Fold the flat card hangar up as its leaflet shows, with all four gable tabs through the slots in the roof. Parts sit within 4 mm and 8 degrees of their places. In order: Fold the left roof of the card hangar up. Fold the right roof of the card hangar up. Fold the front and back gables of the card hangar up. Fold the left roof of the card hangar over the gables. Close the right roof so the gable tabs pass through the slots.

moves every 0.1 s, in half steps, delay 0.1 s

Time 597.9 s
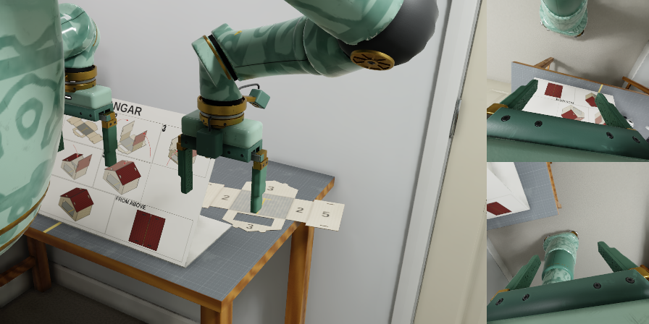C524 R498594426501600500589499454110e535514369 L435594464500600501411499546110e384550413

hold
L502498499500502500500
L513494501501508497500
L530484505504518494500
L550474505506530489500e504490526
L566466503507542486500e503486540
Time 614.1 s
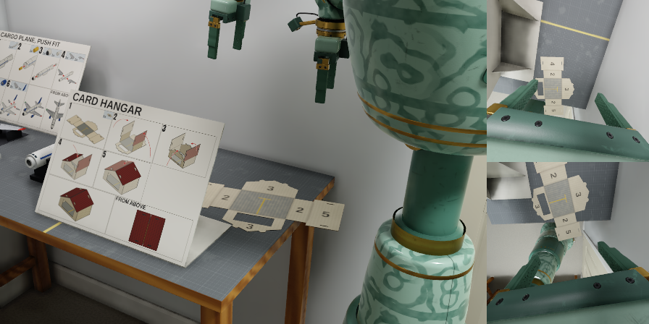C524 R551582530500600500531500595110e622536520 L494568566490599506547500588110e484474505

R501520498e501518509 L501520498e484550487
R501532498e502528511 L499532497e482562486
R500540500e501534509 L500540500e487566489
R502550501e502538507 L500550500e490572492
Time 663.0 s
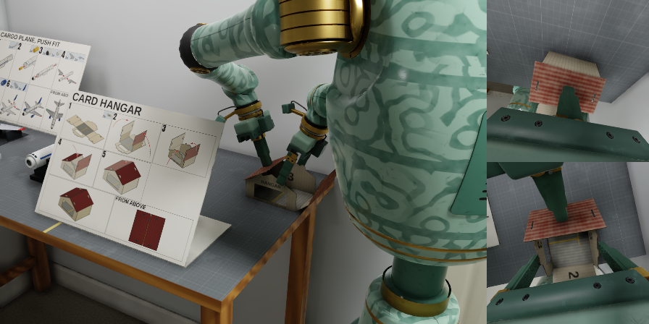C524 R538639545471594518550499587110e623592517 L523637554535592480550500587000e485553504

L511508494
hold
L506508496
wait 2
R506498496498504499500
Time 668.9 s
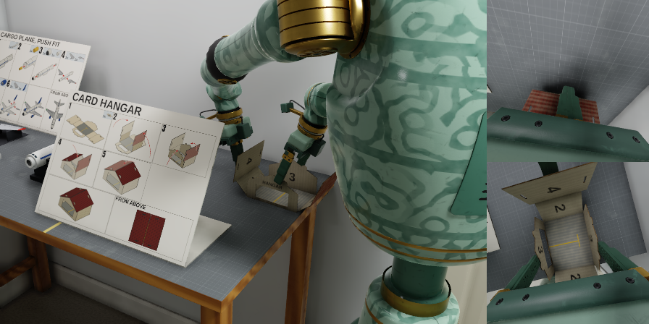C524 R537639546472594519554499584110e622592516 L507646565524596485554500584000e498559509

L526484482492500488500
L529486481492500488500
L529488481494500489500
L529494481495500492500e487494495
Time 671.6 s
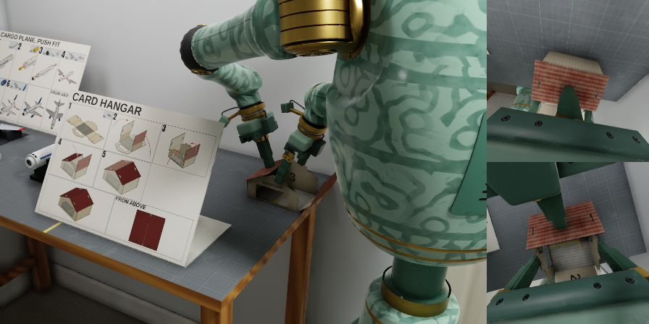C524 R537639546472594519554499584110e622592516 L524637553534591478554500584000e486553504

L503506499
L503508497
L506512496
R501498498 L506514496
R508490495
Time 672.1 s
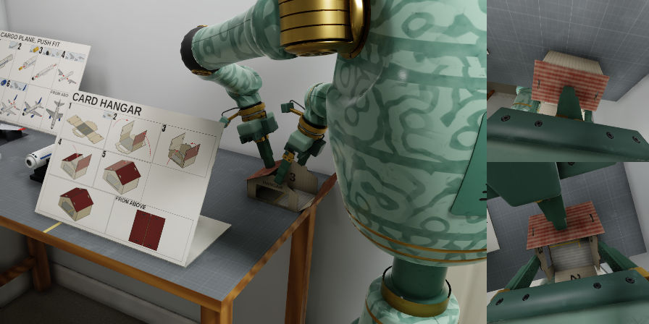C524 R537639546472594519554499584110e622592516 L525637553534591478554500584000e486554504

R517480489 L503514497
R529462481
R534452479
R524468488
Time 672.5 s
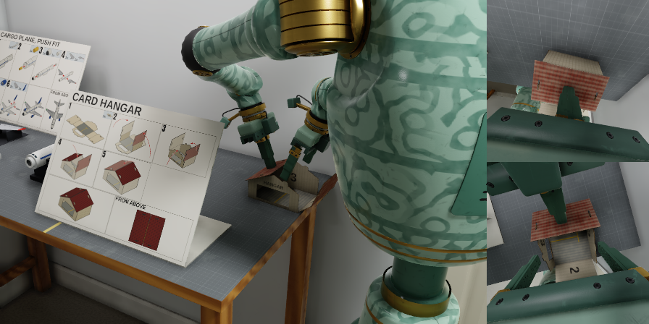C524 R541634543471594519554499584110e625593515 L525638553535591478554500584000e486554505

R510488497
R500500500500500500500
R500500500
hold
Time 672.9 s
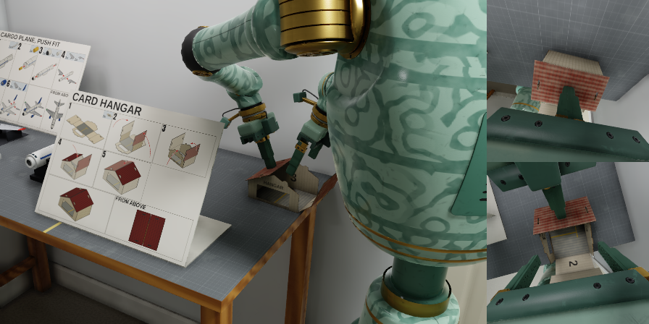C524 R543631542471594519554499584110e627595514 L525638553535591478554500584000e486554505

R503498499500500500460
R517488489497500497460 L501510496
R537478478496500494460 L501508496
R555468468495500492460e528514483
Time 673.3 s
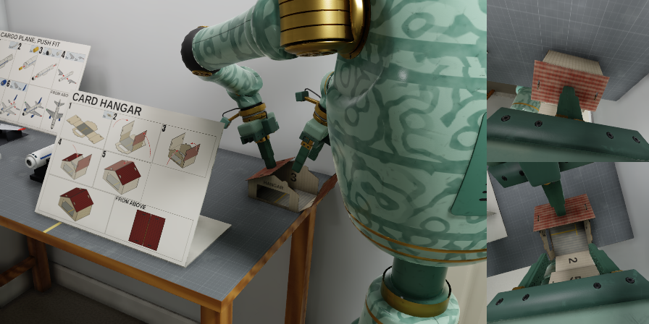C524 R546629540473594518554500584068e628595514 L525638553535591478554500584000e486554505

R570464458493502491460
R578474453494502489461
R578494453494500489500 L499508497
R561528464495500492500
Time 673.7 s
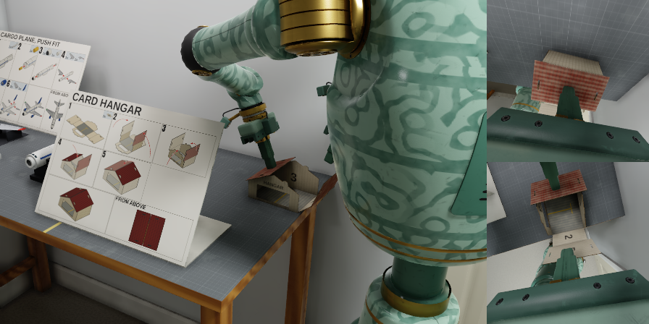C524 R560623531478597514554500584000e635599508 L525638553535591478554500584000e486554504

R538562478
R505582498501500503500
R480584512505500508500
R471570519508500512500
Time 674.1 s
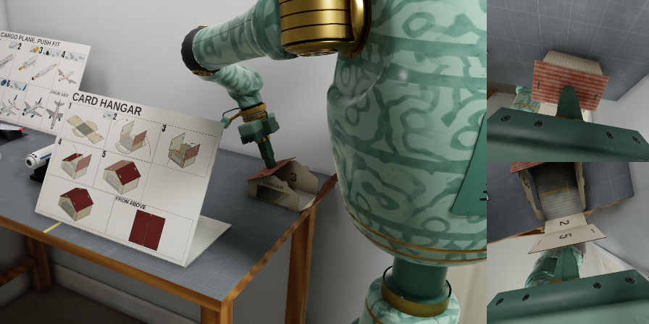C524 R565636528479597513554500584000e644601504 L525638553535591478554500584000e486554504

R471552519508500514500
R475530516508500512500
R477510515507500509500
R475494514505500510500
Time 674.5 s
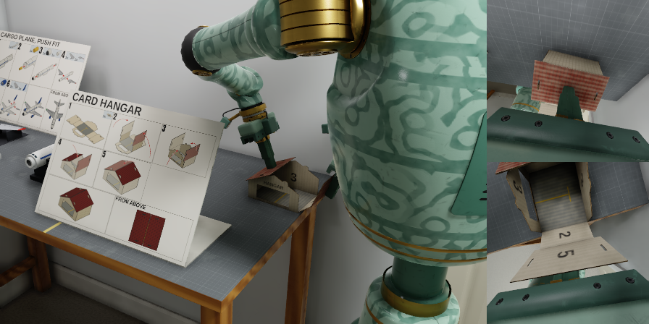C524 R560646531472594519554500584000e646601506 L525638553535591478554500584000e486554504

R474484518505500510500
R469482520503500508500
R469486520502500505500
R469490518
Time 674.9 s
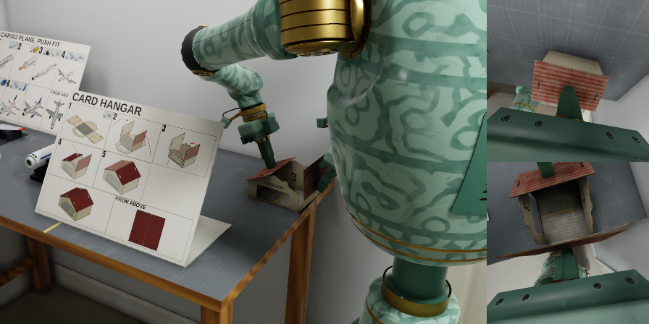C524 R554643535466592521554501584000e643600508 L525638553535591478554500584000e486554504

R475494516502500501500
R480494512
R483490511e483492515
R480482514
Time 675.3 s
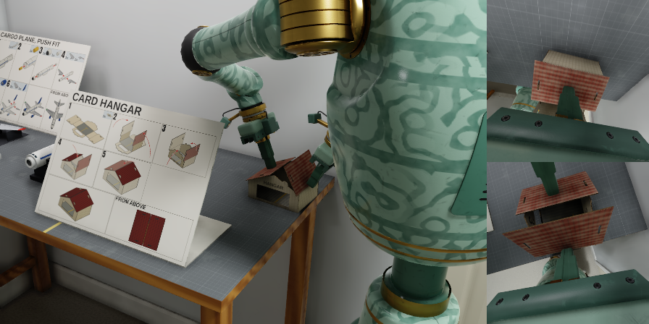C524 R549642538466591522554500584000e638599510 L525638553535591478554500584000e486554504

R475478514
R475476516
R477480515
R483488511
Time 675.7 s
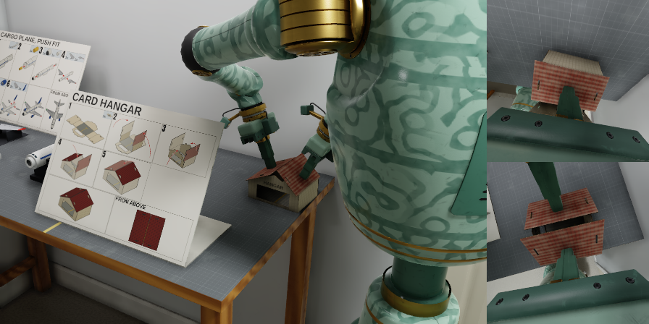C524 R545637541466591522554500584000e634597513 L525638553535591478554500584000e486554504

R492500505
hold
R498502499
hold
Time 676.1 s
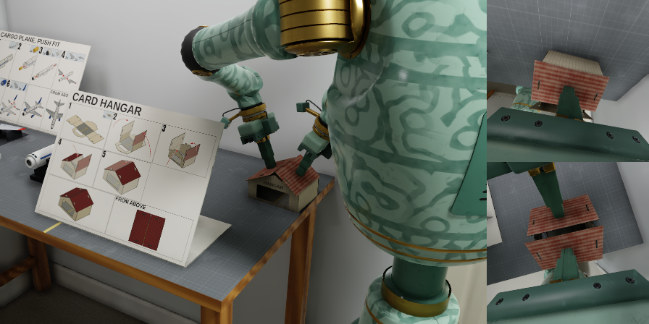C524 R543637542466591522554500584000e631596514 L525638553535591478554500584000e486554504

hold
hold
R499504502
R497508503
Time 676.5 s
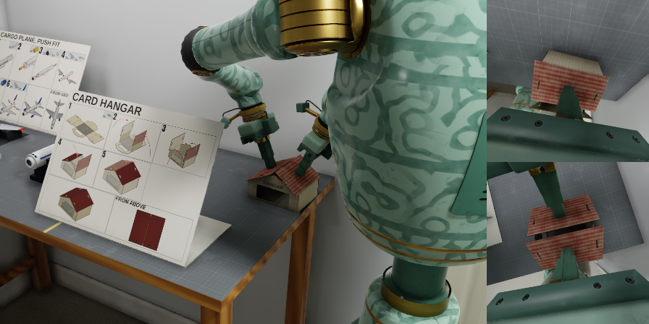C524 R543637542466591522554500584000e631596514 L525638553535591478554500584000e486554504

R494510504
R495510502
R497510501
R500510500
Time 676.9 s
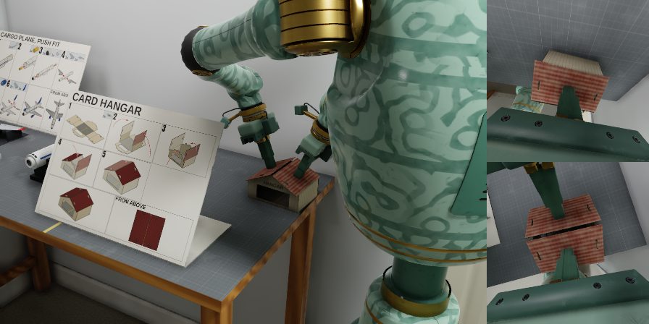C524 R542639543466591522554500584000e630596514 L525638553535591478554500584000e486554504

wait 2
R500504500
R502502501
R503502499
R505504498
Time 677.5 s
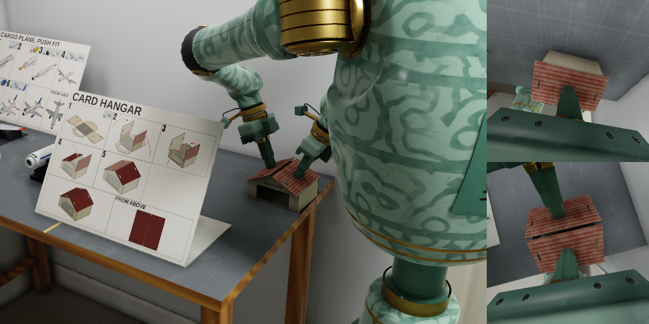C524 R542639543465591522554500584000e631596514 L525638553535591478554500584000e486554504

R503506499
R503508499
R502508501 L499504497
L501502498
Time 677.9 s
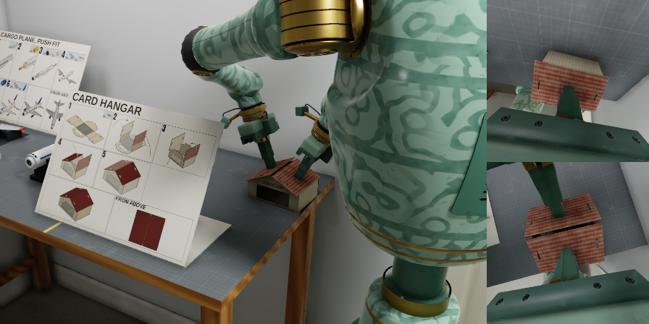C524 R542640543465591522554500584000e631596513 L525638553534591478554500584000e486554504

L501502496
L504504495
L503508497
L503510499
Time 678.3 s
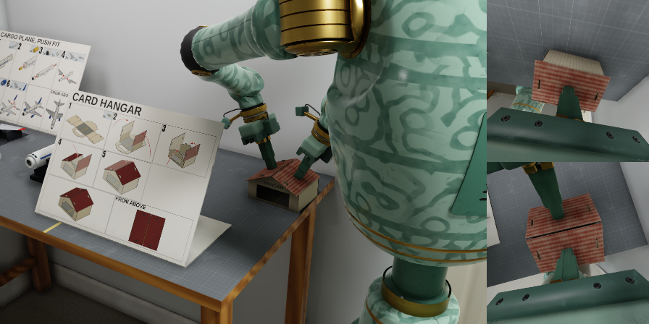C524 R542640543465591522554500584000e631596513 L526638552534591478554500584000e486554504

hold
hold
R503504499 L500504500
R505500498 L497500501
R508492497 L494492504
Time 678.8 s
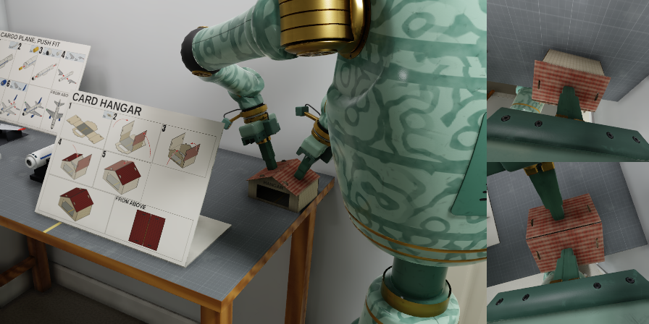C524 R542640543465591522554500584000e631596513 L526638552534591478554500584000e486554504

R508478495 L489478506e493482502
R507458494 L487460510500502500500e490472503
R503450497 L487452512e492470505
R500464500 L493468508500502500500
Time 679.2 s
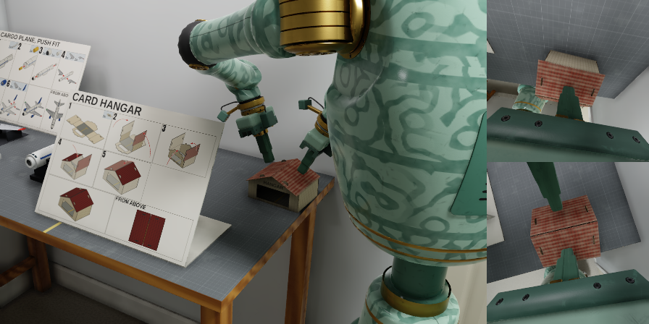C524 R544634542466591522554500584000e632596513 L524633554534591478555500584000e485551505

hold
hold
hold
R514484491499500497540 L487484506501500503540
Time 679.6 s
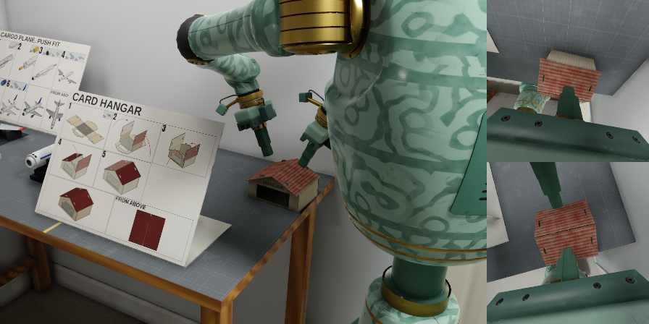C524 R544631542466591522554500584000e631596513 L523630555534591478555500583000e484549505

R529466481496498494540 L472466517504500506540
R542450474495498492540 L459448527505500508540
R548442469494500489540 L452440529505500508540
R545446472494500489540 L455444528505500508540
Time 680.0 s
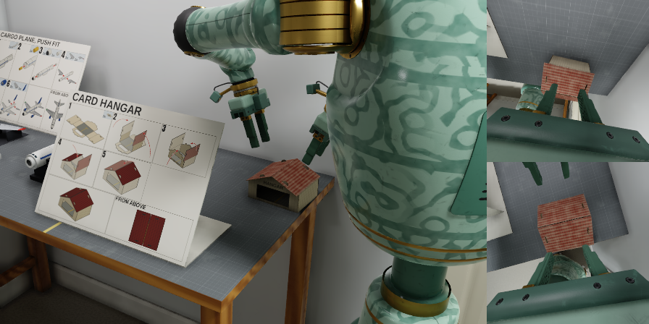C524 R550623538469593519554500584070e632597512 L517622559530593480555500583054e483545505

R535458477495498492529 L466456521505500508540
R520476486 L480476512
hold
L500500500
